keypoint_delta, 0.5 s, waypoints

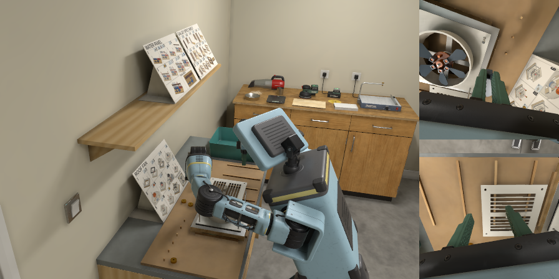R 208 956 1800, -1 100 -2, -3 -2 -100, 60. L -45 951 1458, -2 100 1, -99 -2 17, 11. Base. Camera 1141, 1 42 91, 100 -2 0

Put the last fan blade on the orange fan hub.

R500500500 L535502499527500514485499489
